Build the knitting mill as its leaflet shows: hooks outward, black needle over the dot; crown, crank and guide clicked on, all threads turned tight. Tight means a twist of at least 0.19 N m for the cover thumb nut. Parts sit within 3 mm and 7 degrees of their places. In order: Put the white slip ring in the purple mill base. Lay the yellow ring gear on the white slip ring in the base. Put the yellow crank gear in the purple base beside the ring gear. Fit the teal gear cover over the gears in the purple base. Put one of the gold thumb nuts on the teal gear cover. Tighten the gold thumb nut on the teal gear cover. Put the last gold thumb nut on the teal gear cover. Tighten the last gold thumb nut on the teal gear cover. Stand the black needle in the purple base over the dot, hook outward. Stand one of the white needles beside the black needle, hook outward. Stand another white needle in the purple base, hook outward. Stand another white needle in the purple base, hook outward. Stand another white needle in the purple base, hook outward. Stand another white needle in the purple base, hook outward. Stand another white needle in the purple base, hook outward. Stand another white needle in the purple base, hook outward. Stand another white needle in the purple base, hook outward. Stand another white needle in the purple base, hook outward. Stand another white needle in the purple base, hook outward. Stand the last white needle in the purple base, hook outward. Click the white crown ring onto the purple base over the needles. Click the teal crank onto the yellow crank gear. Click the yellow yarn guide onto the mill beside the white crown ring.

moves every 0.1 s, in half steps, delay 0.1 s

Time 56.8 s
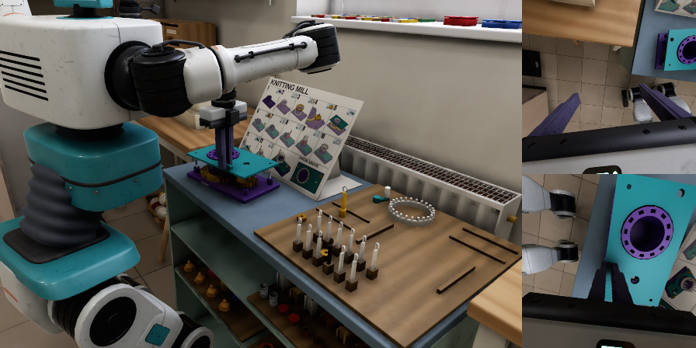C524 R475610502500600500570500572011e525523450 L402561566500600500578500438128e332487540

R500506500
R500506500
hold
hold
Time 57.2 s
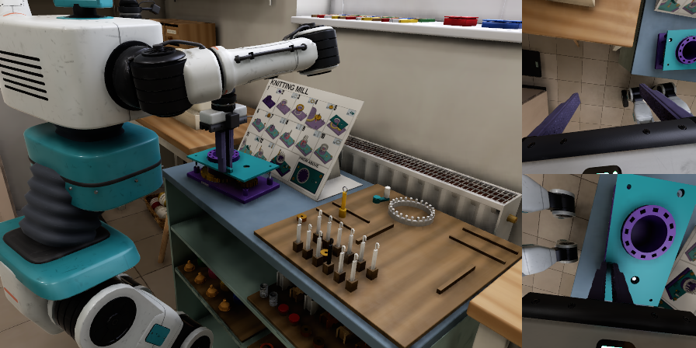C524 R475611502500600500570500572011e525524450 L402561566500600500578500438128e332487540

hold
R500508500
R500516500
R500514500
R500508502
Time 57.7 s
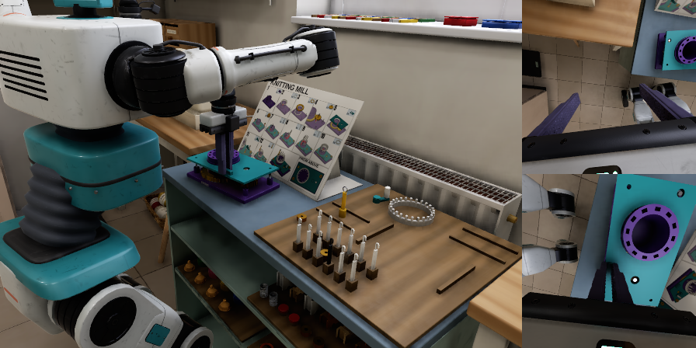C524 R475613502500600500570500572011e525525450 L402561566500600500578500438128e332487540

R500506502
R500506500
hold
hold
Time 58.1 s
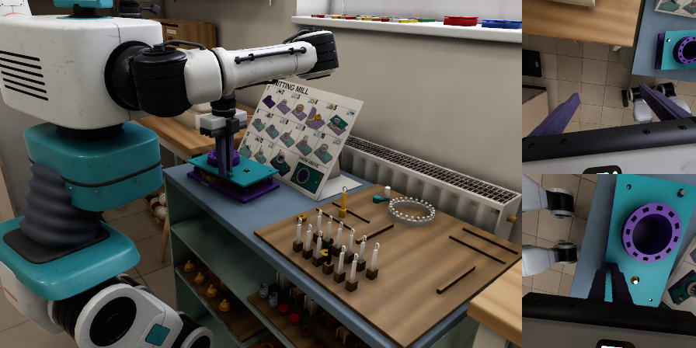C524 R475615502500600500570500572011e525526450 L402561566500600500578500438128e332487540

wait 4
R502498498
hold
R500500500
hold
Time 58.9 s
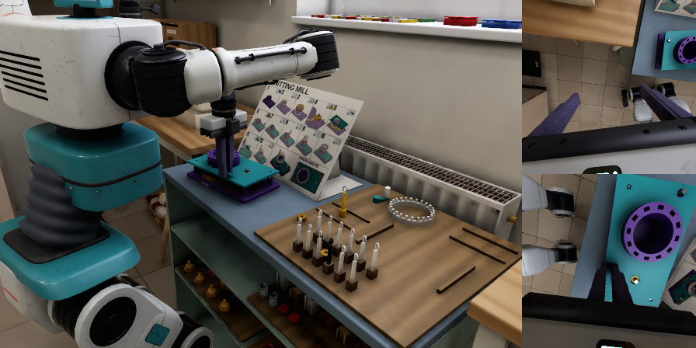C524 R475615502500600500570500572011e525526450 L402561566500600500578500438128e332487540

R500502500
R500512500
R500520500
R500518500
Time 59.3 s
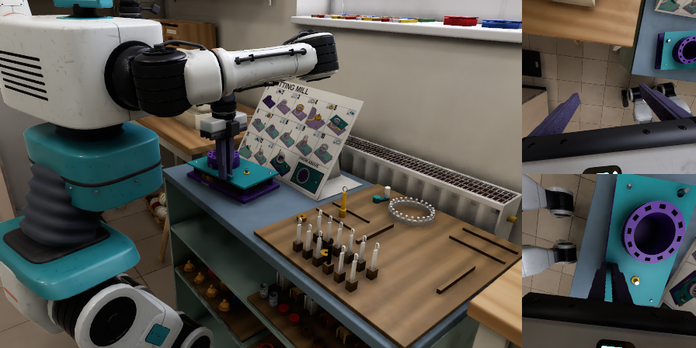C524 R475617502500600500570500572011e525527450 L402561566500600500578500438128e332487540

R500510502
hold
R500500500
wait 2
R500500500500500500515
hold
